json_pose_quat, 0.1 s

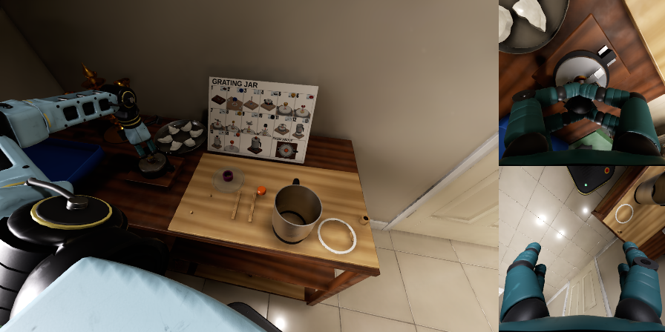R 365 -298 481, 0 0 -100, 48 88 0, 112, tips 19 -66 131, 19 66 131, -19 66 131, -19 -66 131. L 344 625 108, -1 0 -100, -34 -94 1, 0, tips 19 3 108, 19 -7 111, -19 -3 108, -19 7 111. Base. Head 33 49. Camera 118 43 619, 55 36 -75, 54 -84 0
{"right": {"position": [0.365, -0.298, 0.481], "rotation": [0.002, 0.248, 0.969, -0.001], "gripper": 0.112, "thumb": [0.019, -0.066, 0.131], "index": [0.019, 0.066, 0.131], "middle": [-0.019, 0.066, 0.131], "ring": [-0.019, -0.066, 0.131]}, "left": {"position": [0.344, 0.625, 0.108], "rotation": [0.002, 0.985, -0.174, -0.003], "gripper": 0.000, "thumb": [0.019, 0.003, 0.108], "index": [0.019, -0.007, 0.111], "middle": [-0.019, -0.003, 0.108], "ring": [-0.019, 0.007, 0.111]}, "base": [0.000, 0.000, 0.000], "head": [0.573, 0.851]}

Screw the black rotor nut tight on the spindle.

{"right": {"position": [0.365, -0.298, 0.480], "rotation": [0.001, 0.248, 0.969, 0.000]}, "left": {"position": [0.344, 0.625, 0.109], "rotation": [0.002, 0.968, -0.252, -0.003], "thumb": [0.019, -0.001, 0.105], "index": [0.019, 0.005, 0.102], "middle": [-0.019, 0.004, 0.103], "ring": [-0.019, -0.004, 0.102]}}
